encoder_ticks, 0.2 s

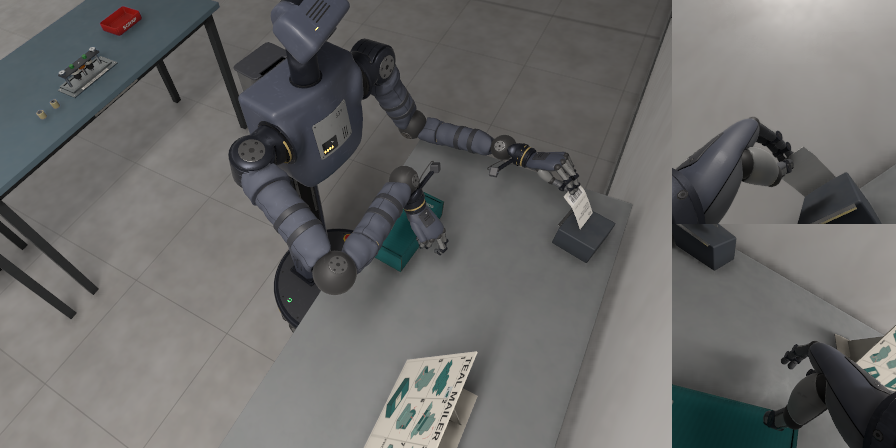R joints 77 17 -96 117 48 -94 109, 414 21 126, -16 7 -98, 98 -13 -17, 75, tips 15 2 124, 23 92 125, 6 92 125, -10 40 66, -21 39 60. L joints 7 23 6 95 -112 9 135, 650 354 177, 86 -5 -50, -50 2 -87, 0, tips 16 -42 123, 24 -53 124, 7 -52 126, -10 -43 56, -22 -41 51. Torso joints 750. Base. Camera 776 -621 1255, -43 38 -82, 75 65 -10
2919,2241,960,3382,2590,979,3293,75,15,2,124,23,92,125,6,92,125,-10,40,66,-21,39,60,2124,2305,2115,3128,779,2154,3585,0,16,-42,123,24,-53,124,7,-52,126,-10,-43,56,-22,-41,51,750,0,0,2048

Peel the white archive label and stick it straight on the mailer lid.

2919,2238,959,3379,2589,979,3293,75,15,2,124,24,92,125,6,92,125,-10,40,66,-21,39,60,2141,2244,2188,3156,734,2244,3576,0,17,-56,118,22,-46,122,6,-43,121,-10,-42,56,-21,-41,52,750,0,0,2048
